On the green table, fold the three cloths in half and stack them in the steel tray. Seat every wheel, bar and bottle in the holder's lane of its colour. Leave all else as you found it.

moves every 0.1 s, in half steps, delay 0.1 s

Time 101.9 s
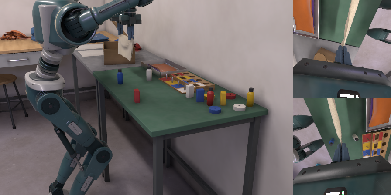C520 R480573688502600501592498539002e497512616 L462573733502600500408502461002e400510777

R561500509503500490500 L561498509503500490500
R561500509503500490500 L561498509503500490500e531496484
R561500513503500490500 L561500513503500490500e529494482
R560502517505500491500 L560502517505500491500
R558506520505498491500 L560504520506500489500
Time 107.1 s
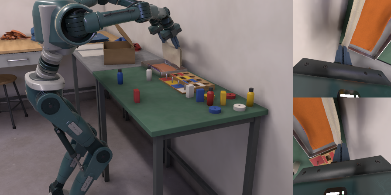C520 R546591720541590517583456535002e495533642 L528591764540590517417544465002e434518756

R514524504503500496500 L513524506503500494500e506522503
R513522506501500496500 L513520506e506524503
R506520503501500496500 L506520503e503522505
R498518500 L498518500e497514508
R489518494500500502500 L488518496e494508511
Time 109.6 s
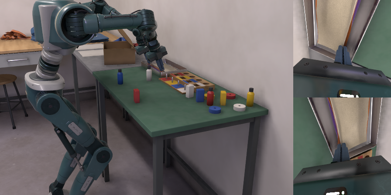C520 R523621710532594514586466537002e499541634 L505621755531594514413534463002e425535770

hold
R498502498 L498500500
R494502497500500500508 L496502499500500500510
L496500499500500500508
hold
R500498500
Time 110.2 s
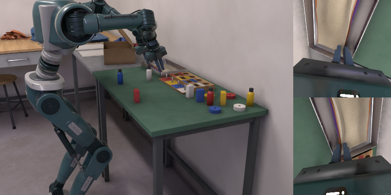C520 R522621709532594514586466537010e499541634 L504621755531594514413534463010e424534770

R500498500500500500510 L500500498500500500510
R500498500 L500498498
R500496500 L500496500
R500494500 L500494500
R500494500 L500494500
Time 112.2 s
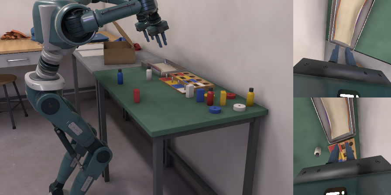C520 R524585705532594514586465537020e499522625 L506585750531594514413534464020e420517769

hold
hold
hold
B496500500
B486500500
B471499500
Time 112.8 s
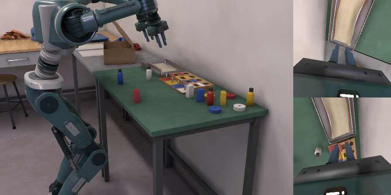C520 R523585705532594514586466537020e499522625 L505585750531594514413534463020e419517769

R496496497500500500500 B456498500
B447498500
B443499500
B444499500
B450499500
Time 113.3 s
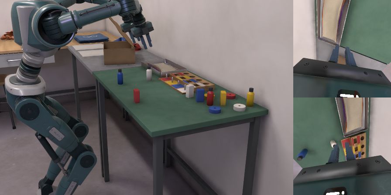C520 R500585693531594514586466537020e478522614 L482585738531594514413534464020e399517758

B461499500
B475499500
B490499500
hold
hold
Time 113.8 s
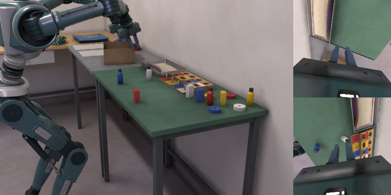C520 R486584686532594514586465537020e462522605 L469585730532594514413534464020e383517749

hold
hold
hold
hold
L482498498496494499503
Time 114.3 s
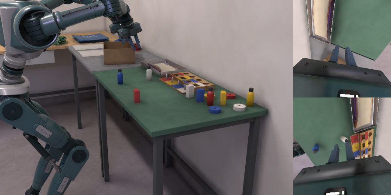C520 R487585686531594514586466537020e462522606 L469585731531594514413534463020e383517750

L463496493492488501509
L441494490488480502500
L425496486486474502507
L419494485484472502500e442488528
L419494485484474502506e440486524
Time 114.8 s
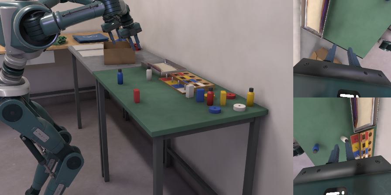C520 R487585686531594514586466537020e462522605 L455584728529595510421529447036e375516755

L419494487483474504500
L421494489481472503506
L428494498481472503500
L434496509484472502506
L438498524486472498500
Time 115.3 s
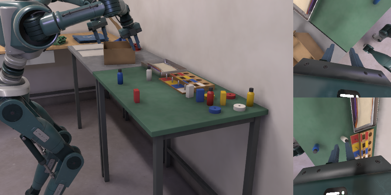C520 R487585686531594514586466537020e462522605 L436582726526597502435519426048e357515761

L442500538488472496506
L450500556489472492500e411532516
L458500567491472491505
L465502574493474491500
L469504578493474491506
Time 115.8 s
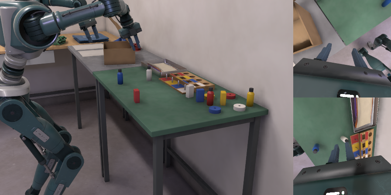C520 R487585686531594514586466537020e462522605 L421582739532595499460512409065e334523766

L471504581493474491500
L471502581493474491505
L471502581493474491500
L471502581493474491506
L471502581493474491500
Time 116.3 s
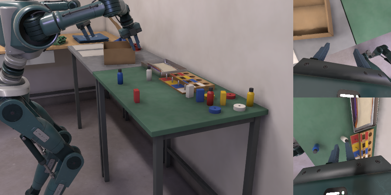C520 R487585686531594514586466537020e462522605 L413582761541591501484508402080e316536765

L471502579493474491505
L471504579493474489500
L473504577493474489503
L477502565493480493500
L483500548495486495500
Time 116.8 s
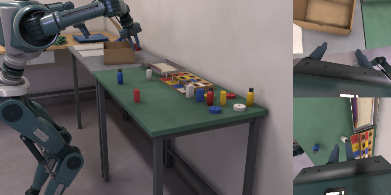C520 R487585686531594514586466537020e462522605 L405583782548587505509501400090e306544761

L490500525498492498500
hold
hold
hold
L514508504
L527514506
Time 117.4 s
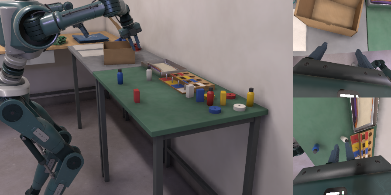C520 R487585686531594514586466537020e462522605 L403583787549587506513500401090e305545761

L543522508
L553528511
L559530512502500500500
L559530512
L559532512
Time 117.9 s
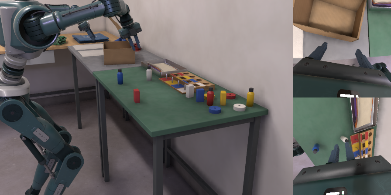C520 R487585686531594513586466537020e462522606 L413589789549587506513500401090e315539765

L557530512
L547524511
L533516507
L518508504
hold
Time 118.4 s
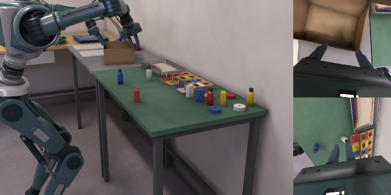C520 R487585686531594513586466537020e462522606 L428596792549587507513500401090e330535768

hold
hold
L512518500
L524538501500502498500
L528546502
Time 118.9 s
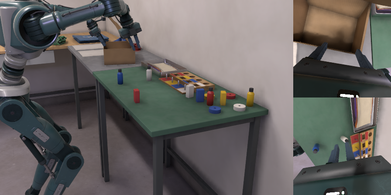C520 R487585686532594514586466537020e462522606 L431599793549587507513500401090e332535768

L524540503
L520534503
L516530502
L505518497e510496499
L495504489
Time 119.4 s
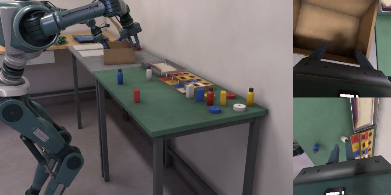C520 R487585686531594513586466537020e462522605 L436609793550586507512500401090e340538769

L491498489
L493500491
L495500491500498500500
L493500489500496500500
L492500485500494500500e484506500
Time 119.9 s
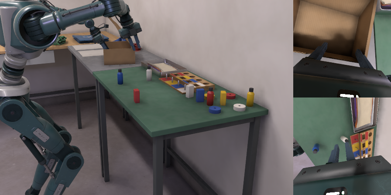C520 R487585686531594513586466537020e462522606 L435609790550586507514500401090e338537769

L490500482500494500500e482508499
L489502480500492500500e482504499
L487500478500492500500
L487500476500492500500
L487502476500492500500
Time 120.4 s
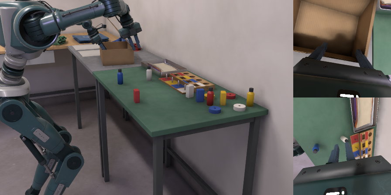C520 R487585686531594514586466537020e462522605 L432609785550586511520500402090e334538768

L487502478500490502500
L487502478500490502500
L487500476500492500500
L485502476500492500500
L487502476498492500500
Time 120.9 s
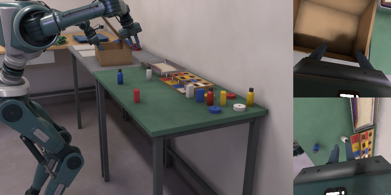C520 R487585686531594513586466537020e462523605 L428609779548586515529501404090e330538768

L487502476498492500500
L487500476500492500500
L489500478500492500500
L490500482500492500500
L492500485500494500500
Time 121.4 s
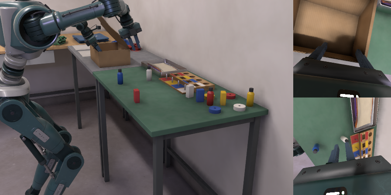C520 R487585686531594514586466537020e462523605 L425609773547586518536500407090e327539768

L494500485500496500500
L493500489500496500500
hold
hold
hold
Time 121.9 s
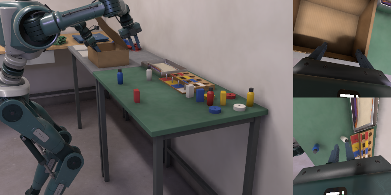C520 R487585686531594514586466537020e462523605 L423609770546586520539500408090e326539768

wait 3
L502502500
hold
L500500500
hold
hold
L501498506
L503496510
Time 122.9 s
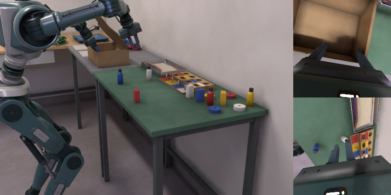C520 R487585686531594514586466537020e462523605 L423609771546586520539500408090e326539768

L499488508
L492480501500502502500
L485468494
L477460491
L470452486
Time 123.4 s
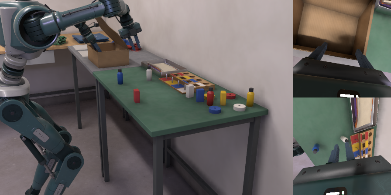C520 R487585686531594514586466537020e462523605 L421604771546587519539500408090e324539767

L461448478
L452452471
L446462464
L454474467
L469484477
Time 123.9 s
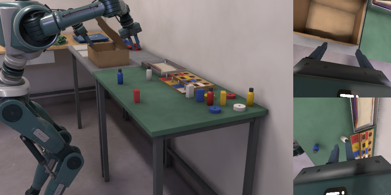C520 R487585686531594514586466537020e462523605 L409592764546587520539500408090e310542763

L486494488
hold
L500500500
hold
R500500498 L498500500
R502502488502506502500 L490504501
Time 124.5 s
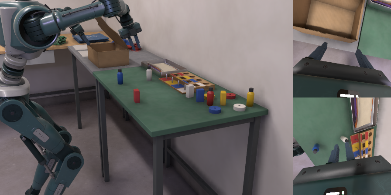C520 R487585686531594513586466537020e462523605 L406590762546587519539500408090e306544762

R504504474504514503504 L480510499498502502496
R506506456505522505500 L468514500497504506500
R507506447507528505507 L460518500497506508497
R506506442507532505500 L456520500497506508500
R506508442507532507500 L454522500497506508497e465528475
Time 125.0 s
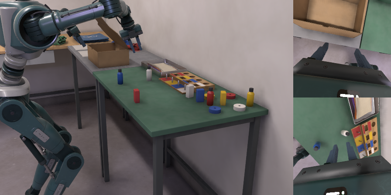C520 R488586676531594513593467519027e464523598 L399594762543589516536500407083e301547759

R508508441507532507500 L454520500497506508500e465524475
R508508441507530507505 L456520498499506508497e465518475
R506508440507530507500 L454522498499506508500e469516474
R506508442507532507503 L456522500497506508497e466520471
R506510442507532507500 L454524498497506508500
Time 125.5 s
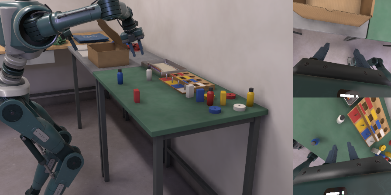C520 R490588660528595511596473488035e464523583 L386599761538592512530500405074e291553752

R504512442507532505503 L456526496497506508500
R504514442507532505500 L457528492499506508500
R504512444507530507500 L459528492499506508495
R504512444509530507500 L457532490497506508500
R502514444510530503505 L455536488497506508500
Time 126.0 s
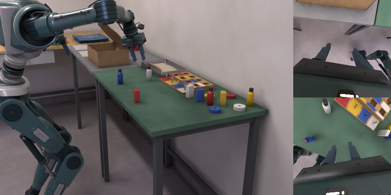C520 R491591644526596510589481459038e463526569 L374607760532594508524500403069e283556743

R502516444508532501500 L454542483499504508500e472508466
R502516444508532499503 L454546479499504508497e474508466
R502516444510530497500e477510446 L453550475499504510500e476502468
R502516444511530495500 L453552473499502510500e480496471
R500518443511530495500 L456556472497502510500e481494475
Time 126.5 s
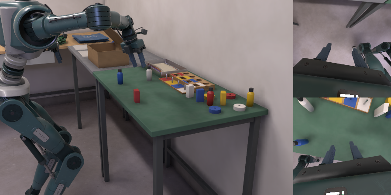C520 R491596629529595512573486433046e458529554 L362619754525597505520500402066e276557734

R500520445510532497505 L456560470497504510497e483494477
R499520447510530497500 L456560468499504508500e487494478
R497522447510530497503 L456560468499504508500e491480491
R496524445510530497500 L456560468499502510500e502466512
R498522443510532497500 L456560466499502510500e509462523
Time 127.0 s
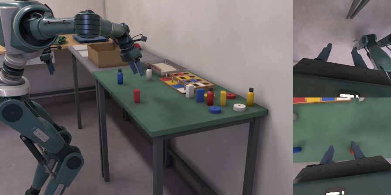C520 R491601615536593512550492414054e450534540 L350635746517599503517500401063e272554729

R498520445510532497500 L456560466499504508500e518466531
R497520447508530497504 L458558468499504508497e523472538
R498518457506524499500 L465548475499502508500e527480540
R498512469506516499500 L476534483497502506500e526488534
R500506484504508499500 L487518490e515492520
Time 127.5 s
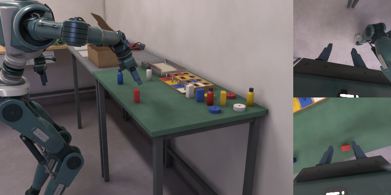C520 R490606602540591510527499404058e440539530 L339650738509600501515500401060e277546738

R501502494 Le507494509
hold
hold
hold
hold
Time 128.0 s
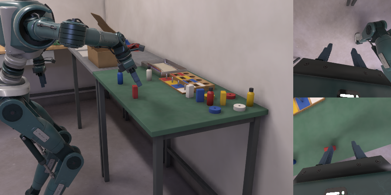C520 R490607600541591511524500403058e438540528 L338651737509600500514499401060e279545740

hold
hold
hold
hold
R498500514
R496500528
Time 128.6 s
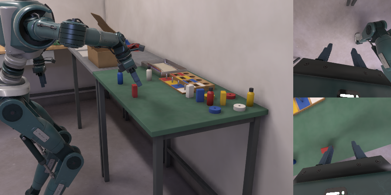C520 R490607600541591511524500403058e438540528 L338651737509600500514499401060e279545740

R492502541
R487502551
R486506557
R488510555
R490512545500498502500
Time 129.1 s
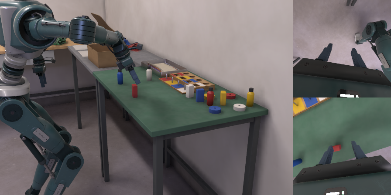C520 R488607611541590510524500403058e447538536 L338651737509600500514499401060e279545740

R492510531
R496506516
hold
hold
hold
R502516500500500498492
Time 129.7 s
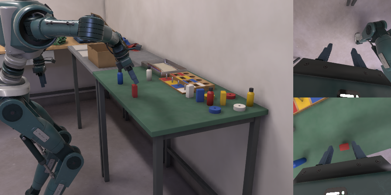C520 R486609618540591510525500403058e452538543 L338651737509600500514499401060e279545740

R502534500e507502509
R502542500e509506511
R500538502
R498530500
R500520500
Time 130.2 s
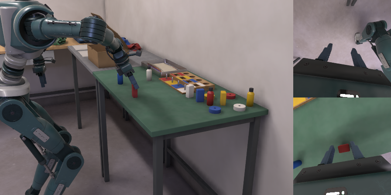C520 R487617619541591511525500403050e454540545 L338651737509600501514499401060e279545740

R500510500
hold
R500500500
hold
R500500500500500500495
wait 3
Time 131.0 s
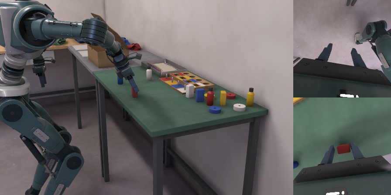C520 R487620619541590511525500403050e454541545 L338651737509600500514499401060e279545740

hold
R500500500500500500495
hold
R500500500500500500495
hold
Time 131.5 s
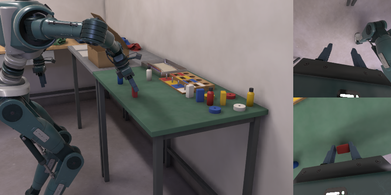C520 R487620619541590511525500403037e454541545 L338651737509600500514499401060e279545740

R500500500500500500495
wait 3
R500500500500500500495
hold
hold
R500488500
R500474500
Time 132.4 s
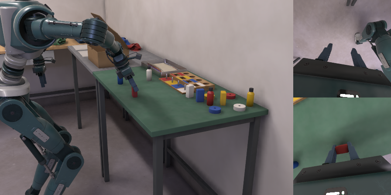C520 R487620619541590511525500403034e454541545 L338651737509600500514499401060e279545740

R500458502
R500446500
R502442500
R500444500
R500454500e493480491
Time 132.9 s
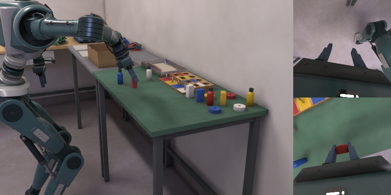C520 R487609619541590511525500403034e452538543 L338651737509600500514499401060e279545740

R500466500
R500484500
R500496500
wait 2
B501499501
B504495502
